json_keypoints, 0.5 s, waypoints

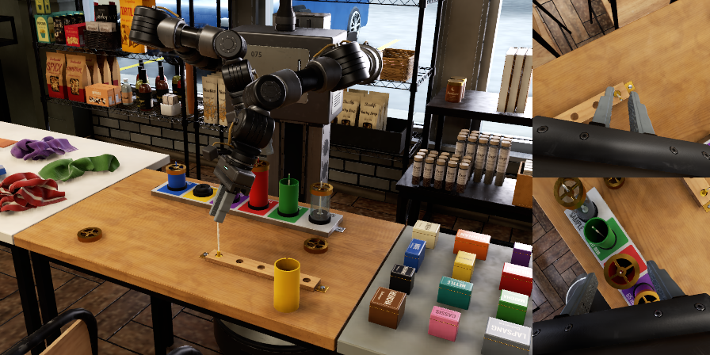R 467 77 167, 18 33 -93, 88 -47 0, 73. L 742 95 119, 30 -30 -91, -71 -71 0, 22. Base. Camera 1736 603 669, -86 -34 -38, -37 93 1
{"right": {"points": [445.5, 37.4, 278.5, 426.1, 99.3, 167.3, 508.4, 55.1, 167.6]}, "left": {"points": [706.6, 131.2, 228.1, 727.0, 80.5, 119.2, 757.2, 110.5, 119.2]}, "base": [0.0, 0.0, 0.000]}

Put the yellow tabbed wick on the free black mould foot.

{"right": {"points": [460.6, -60.9, 311.6, 442.0, 1.5, 200.5, 523.2, -44.8, 200.2]}, "left": {"points": [706.7, 131.1, 213.0, 735.2, 87.6, 104.4, 749.7, 102.1, 104.3]}, "base": [-0.1, 0.0, 0.000]}
